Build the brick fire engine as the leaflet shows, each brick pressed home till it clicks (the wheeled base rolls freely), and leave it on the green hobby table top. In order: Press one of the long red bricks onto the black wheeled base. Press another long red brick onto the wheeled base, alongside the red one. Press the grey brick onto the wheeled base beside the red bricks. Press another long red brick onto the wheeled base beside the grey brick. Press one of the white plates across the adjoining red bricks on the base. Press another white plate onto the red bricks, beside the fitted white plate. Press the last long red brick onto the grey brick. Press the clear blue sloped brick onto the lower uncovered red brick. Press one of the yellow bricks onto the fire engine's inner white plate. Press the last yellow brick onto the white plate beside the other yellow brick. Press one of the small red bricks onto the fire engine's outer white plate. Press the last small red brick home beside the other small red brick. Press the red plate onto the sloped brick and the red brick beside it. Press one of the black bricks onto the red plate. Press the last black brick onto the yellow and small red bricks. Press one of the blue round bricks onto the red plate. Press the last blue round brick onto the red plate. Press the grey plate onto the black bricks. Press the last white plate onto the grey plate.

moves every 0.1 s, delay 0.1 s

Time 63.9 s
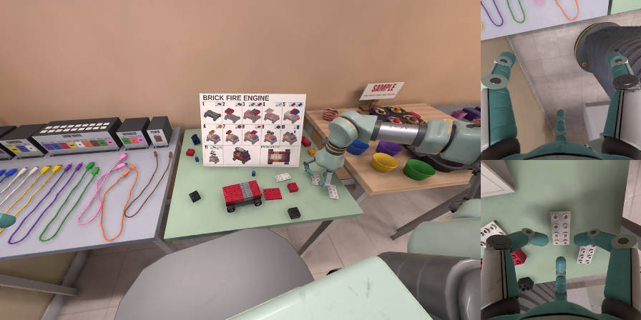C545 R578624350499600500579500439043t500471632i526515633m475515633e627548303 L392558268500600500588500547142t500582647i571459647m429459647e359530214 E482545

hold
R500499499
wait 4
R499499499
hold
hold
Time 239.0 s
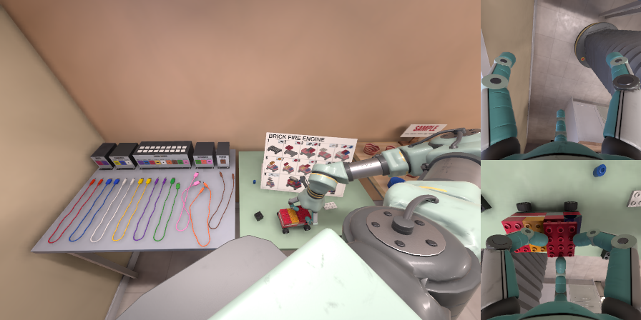C545 R567657330502600499592498462043t500470632i525514632m475514632e621557314 L381572231500600500570500572142t500582647i571459647m429459647e369544169 E469545

R499502499
R499504498
R500505499
R501504499
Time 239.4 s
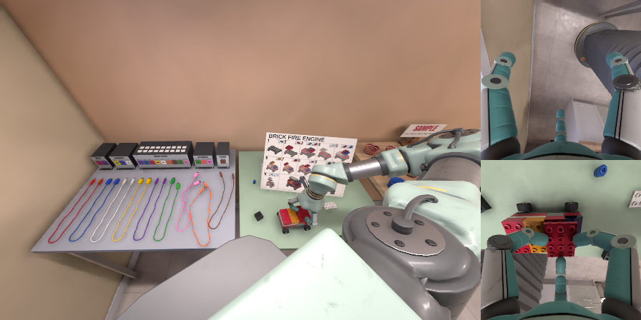C545 R567658330502600500592498462043t500470633i525514632m475514632e620557314 L381572231500600500570500572142t500582647i571459647m429459647e369544169 E469545

R501503499
R500502499
R500502499
hold
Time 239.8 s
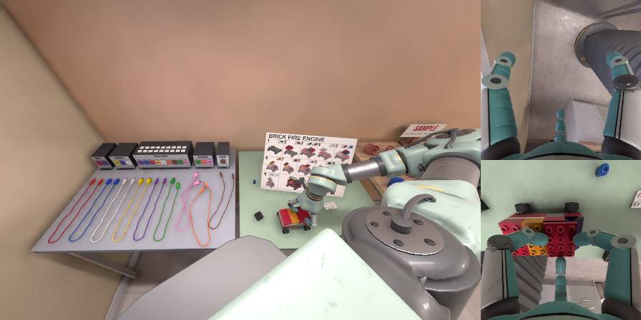C545 R567659330502600500592498462043t500470633i525514632m475514632e620558315 L381572231500600500570500572142t500582647i571459647m429459647e369544169 E469545

R500501499
hold
hold
hold
